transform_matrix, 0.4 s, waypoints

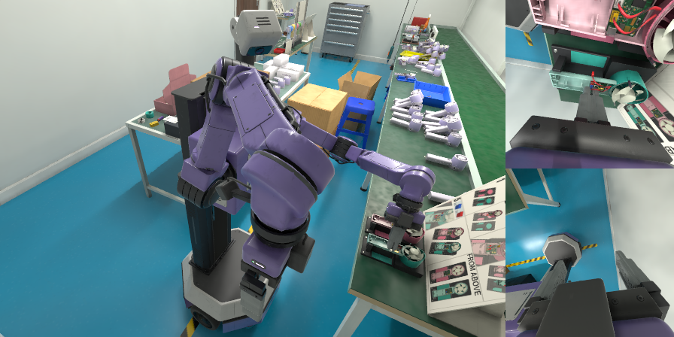R 366 -441 344, 0 0 -100, 0 -100 0, 94. L 590 12 61, 4 -46 -88, 100 6 1, 2. Base. Camera 433 -645 720, -37 70 -61, 87 50 5
right matrix: 1.000 0.000 0.001 0.366 0.000 -1.000 0.000 -0.441 0.001 0.000 -1.000 0.344; gripper: 0.094
left matrix: -0.051 0.998 0.038 0.590 0.883 0.063 -0.464 0.012 -0.466 0.010 -0.885 0.061; gripper: 0.002
base: 0.000 0.000 0.000

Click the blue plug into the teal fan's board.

right matrix: 1.000 0.000 0.000 0.368 0.000 -1.000 0.000 -0.441 0.000 0.000 -1.000 0.344
left matrix: -0.055 0.998 0.033 0.590 0.885 0.064 -0.460 0.012 -0.462 0.003 -0.887 0.066; gripper: 0.000
